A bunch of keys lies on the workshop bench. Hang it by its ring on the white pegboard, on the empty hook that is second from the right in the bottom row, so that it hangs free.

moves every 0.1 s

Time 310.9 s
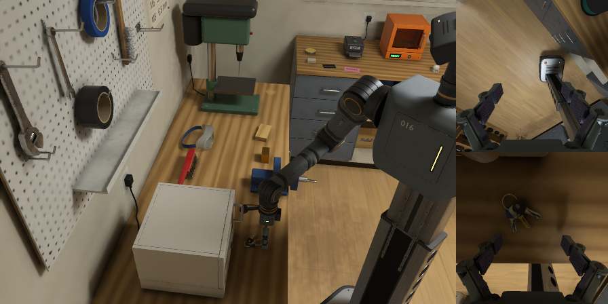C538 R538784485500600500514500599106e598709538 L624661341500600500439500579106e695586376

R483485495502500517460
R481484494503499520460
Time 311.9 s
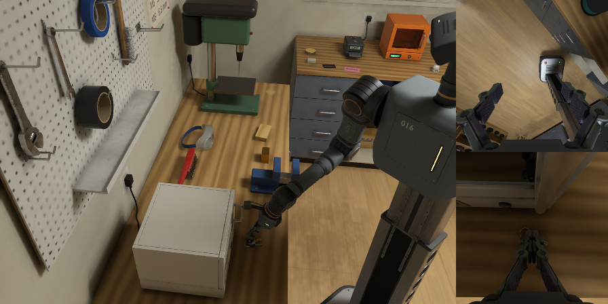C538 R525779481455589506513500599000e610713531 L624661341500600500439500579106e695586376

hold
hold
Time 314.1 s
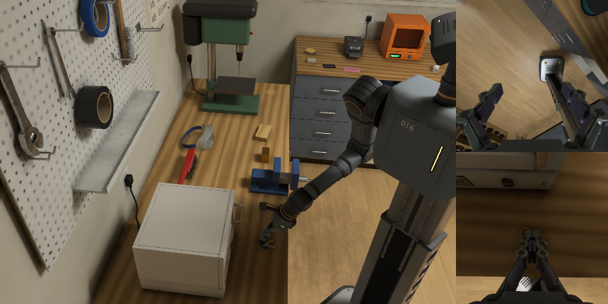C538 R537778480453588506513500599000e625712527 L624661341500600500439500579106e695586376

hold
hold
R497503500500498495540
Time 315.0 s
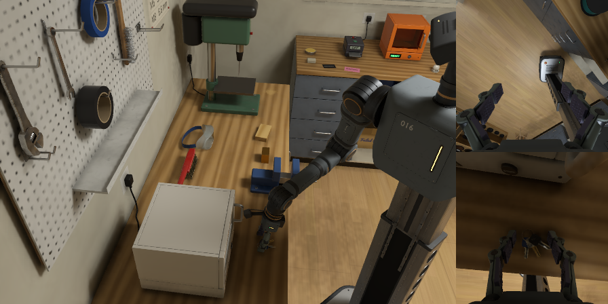C538 R534782478478598502502498600062e607713530 L624661341500600500439500579106e695586376

R501502501499493481540
R502501500499494485530
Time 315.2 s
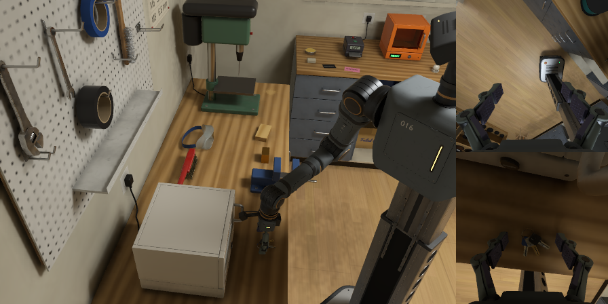C538 R534783478489599501498498600090e601713530 L624661341500600500439500579106e695586376

R502501501499495488500
R501500500
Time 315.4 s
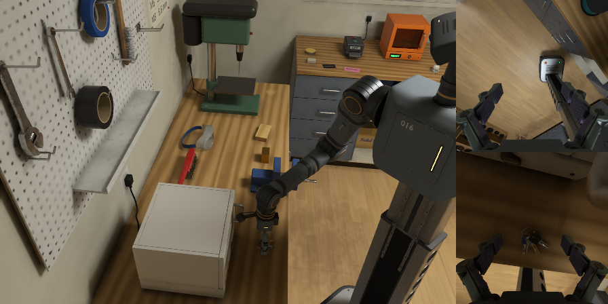C538 R534783478498600500494499600106e598713530 L624661341500600500439500579106e695586376

hold
hold
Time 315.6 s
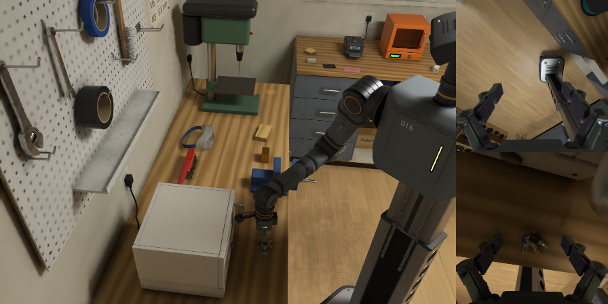C538 R534783478500600500493500600106e596713530 L624661341500600500439500579106e695586376

hold
R502501501500500500460
R502503501500500500460
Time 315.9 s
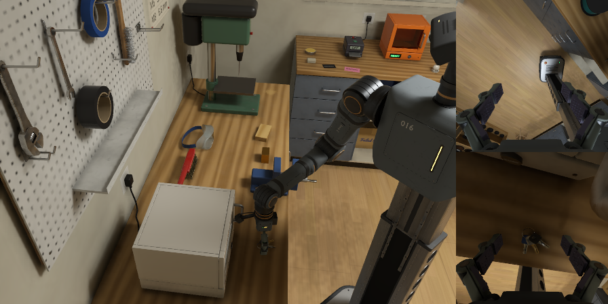C538 R534783478500600500493500600106e596713530 L624661341500600500439500579106e695586376

R502503501500500500460
hold
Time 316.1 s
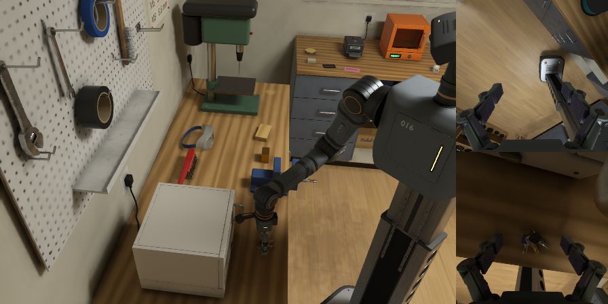C538 R535784478500600500493500600101e596713530 L624661341500600500439500579106e695586376

R501500501500500500460
R501499501500500500460
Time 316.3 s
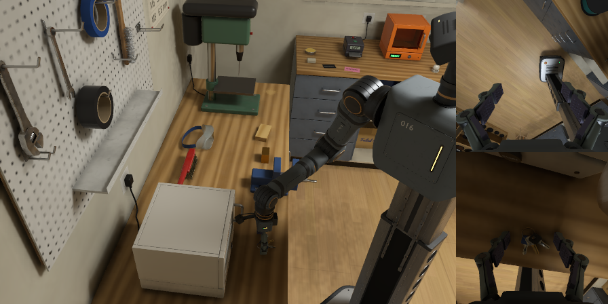C538 R535784478500600500493500600076e596713529 L624661341500600500439500579106e695586376

R501499501500500500460
R500499500500500500460
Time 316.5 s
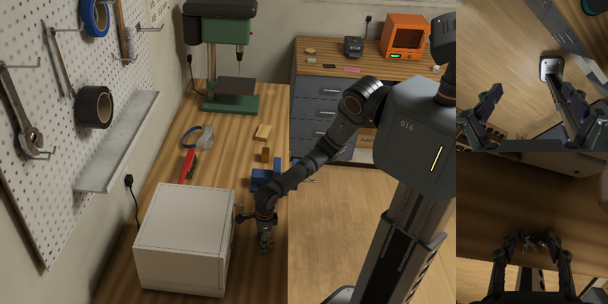C538 R535784478500600500493500600054e596713530 L624661341500600500439500579106e695586376

R500499500500500500460
R500500501500500500490
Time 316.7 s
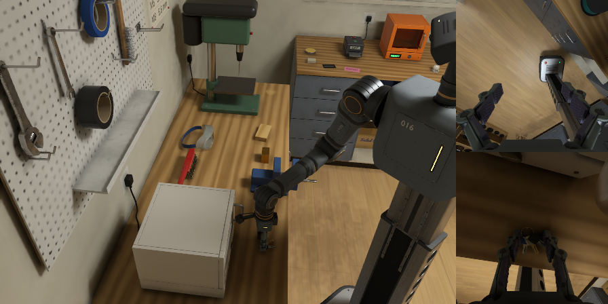C538 R535784478500600500493500600043e596713529 L624661341500600500439500579106e695586376

R500501501500500500490
R500501501500500500490
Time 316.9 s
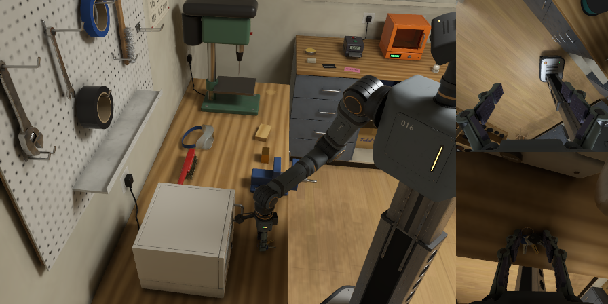C538 R535784478500600500493500600042e596713530 L624661341500600500439500579106e695586376

hold
hold
R501493501
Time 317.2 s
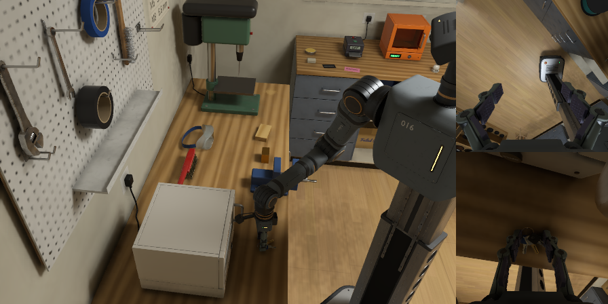C538 R535784478501600500493500600042e596713530 L624661341500600500439500579106e695586376

R501484501500500501500
R502470499500501503500
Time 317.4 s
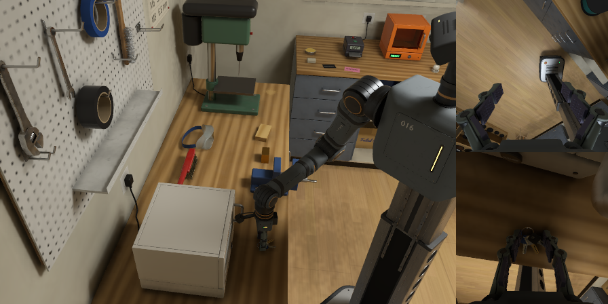C538 R535783478500600500493500600042e596713530 L624661341500600500439500579106e695586376

R504458498499503505500
R504445496499505508500
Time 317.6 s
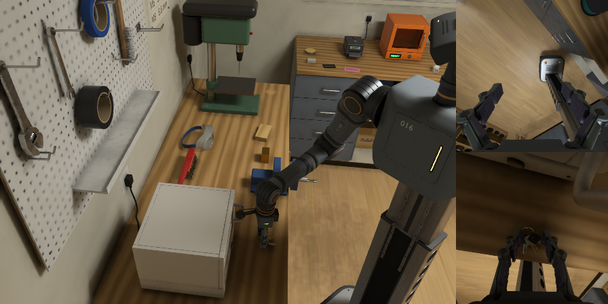C538 R535777478498600500494500600042e596712533 L624661341500600500439500579106e695586376

R504435494499507509500
R501429493499508509500
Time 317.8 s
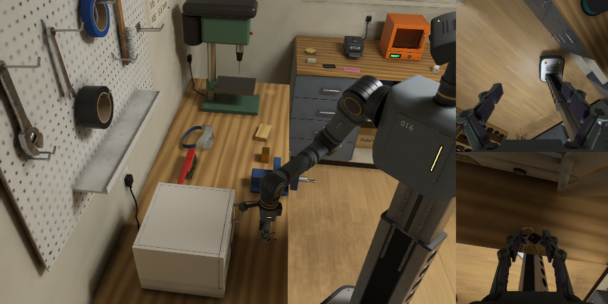C538 R535770477494600500496500600042e596710536 L624661341500600500439500579106e695586376

R497426493499508508500
R493426494499508508500
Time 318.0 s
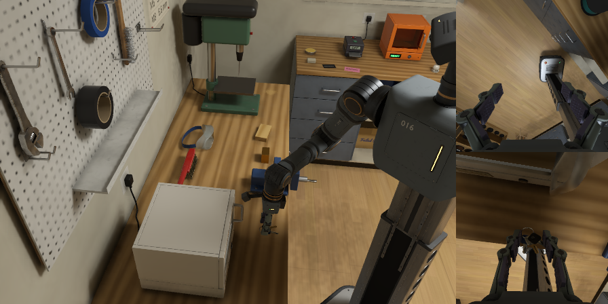C538 R536756476488599499502501600042e593708539 L624661341500600500439500579106e695586376

R488426496499508509500
R482428499500508510500
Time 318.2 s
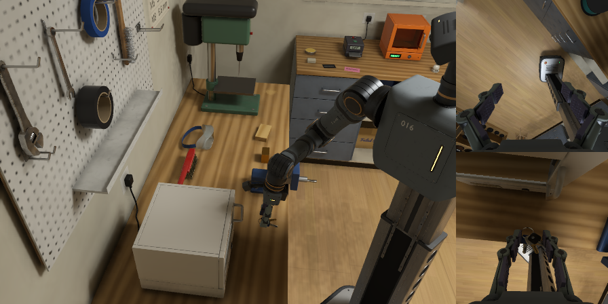C538 R534747475484599499505501600042e587705542 L624661341500600500439500579106e695586376

R476430503501508510500
R469433506502509511500
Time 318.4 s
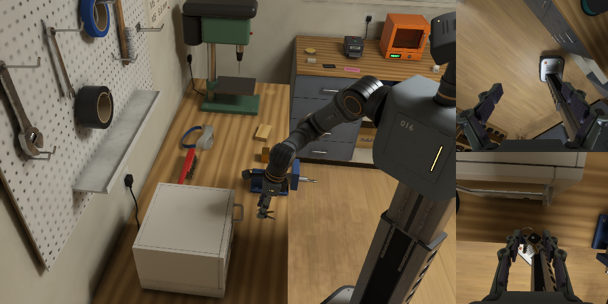C538 R531734475478598500510502599042e578700545 L624661341500600500439500579106e695586376

R462435509503509512500
R456438511503509513500
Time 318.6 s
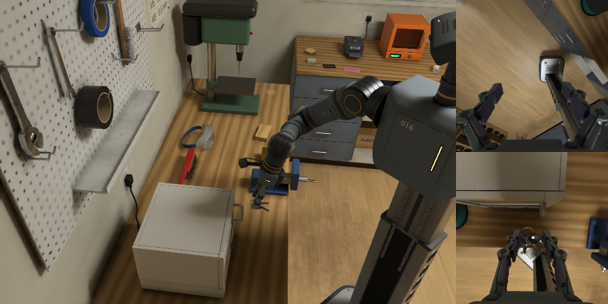C538 R525724476472596503515501599042e570694546 L624661341500600500439500579106e695586376

R452441512502509513500
R450443513502509513500
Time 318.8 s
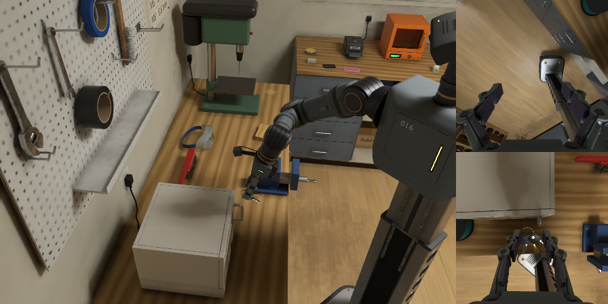C538 R520717477468594505518501598042e563687547 L624661341500600500439500579106e695586376

R450445514501509513500
R450445515500509514500
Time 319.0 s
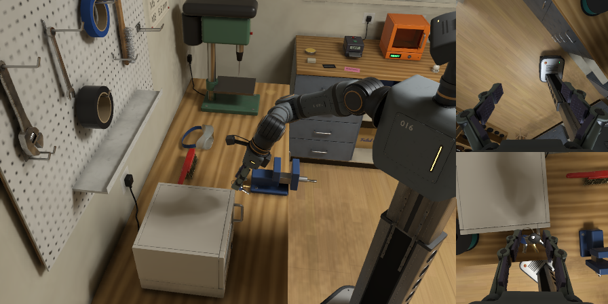C538 R510706479461592508524502597042e558682546 L624661341500600500439500579106e696586376

R450445517500508514500
R451444518499508514500
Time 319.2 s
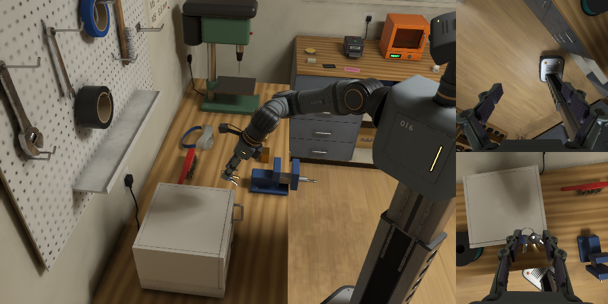C538 R502698481455588510528504596042e554677546 L624661341500600500439500579106e696586376

R452444519499508513500
R454444521499508514500
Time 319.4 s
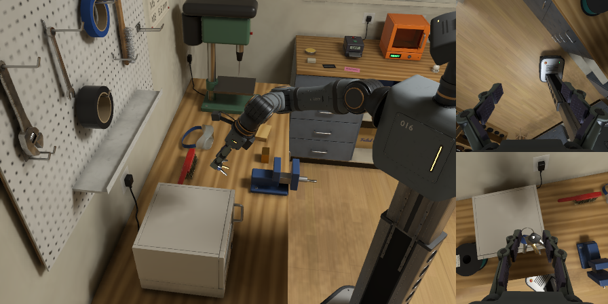C538 R494689484449585512532506595042e551673546 L624661341500600500439500579106e696586376

R455444522499507513500
R456443524499507514500
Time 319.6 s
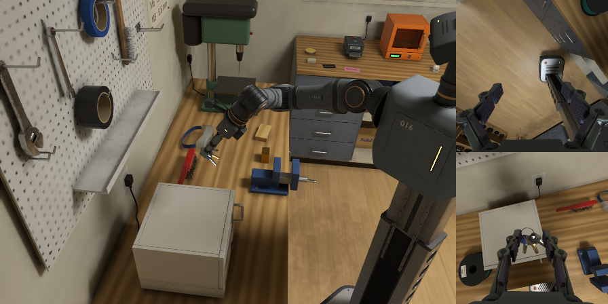C538 R487680487444582513536509593042e549671545 L624661341500600500439500579106e696586376

R458442525498507513500
R459442527498508513500
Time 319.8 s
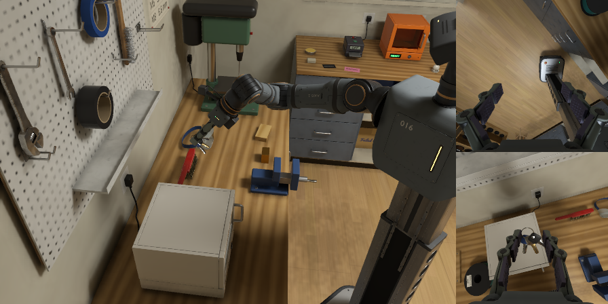C538 R479671491439578515538512592042e548669544 L624661341500600500439500579106e696586376

R460443528498508513500
R461443529498509513500
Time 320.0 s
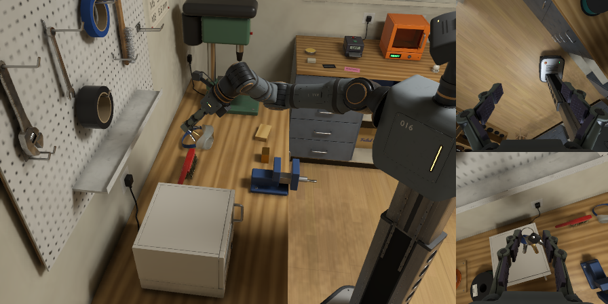C538 R475665494436575516540515590042e545668541 L624661342500600500439500579106e696586376

R461444530498509512500
R461444530497510511500
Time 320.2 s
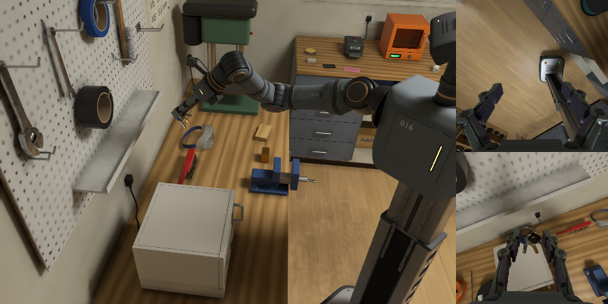C538 R467654500432571518544520587042e543667538 L624661342500600500439500579106e696586376

R461445530497510510500
R463449527497509509500
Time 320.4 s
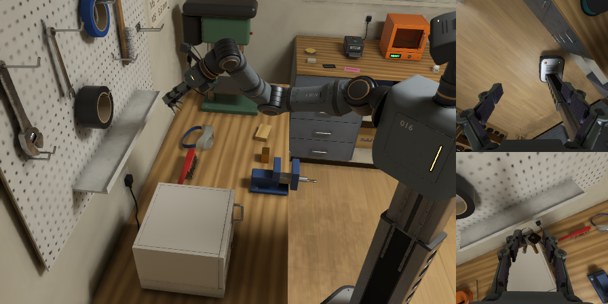C538 R460645505429568521548524584042e539666532 L624661342500600500439500579106e696586376

R466454523498508508500
R471462517499507507500
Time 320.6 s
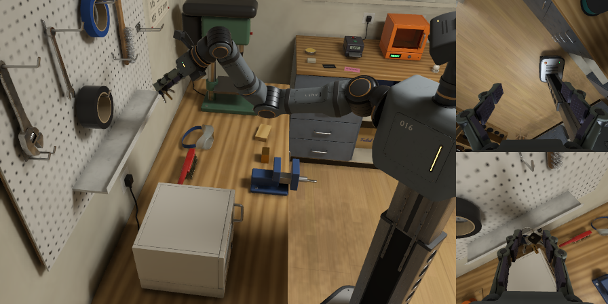C538 R454638509428565522551528582042e536664525 L623661342500600500439500579106e696586376

R477469513500506506500
R485480507
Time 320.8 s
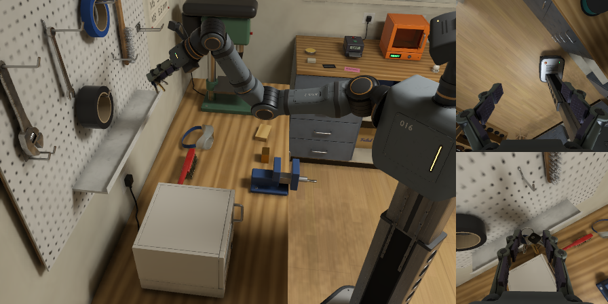C538 R450632512427563525553530580042e534662520 L623661342500600500439500579106e696586376

hold
hold
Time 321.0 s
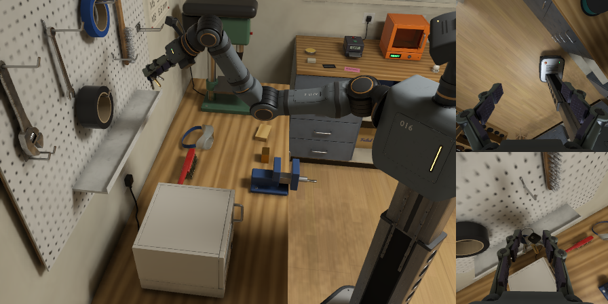C538 R448630512426562526553531579042e533660517 L624661341500600500439500579106e696586376

hold
hold
R502499500
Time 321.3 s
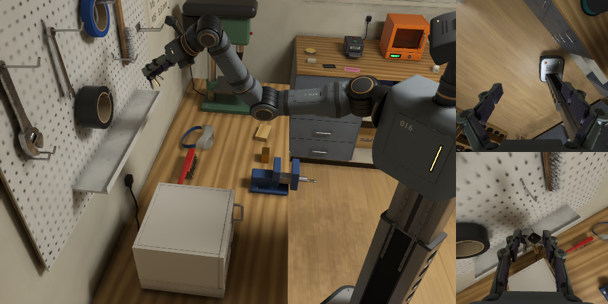C538 R447630512426562526553531579042e533661517 L624661342500600500439500579106e696586376

hold
R503499500
R503498500
hold
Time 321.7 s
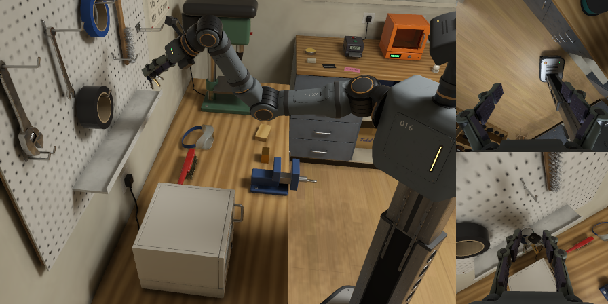C538 R448630512426561526553531579042e533661517 L624661341500600500439500579106e696586376

hold
hold
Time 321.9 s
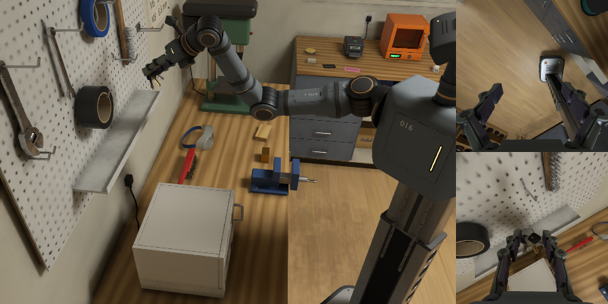C538 R448630512426562526553531579042e533661517 L624661342500600500439500579106e696586376

hold
R499494505
R495489511
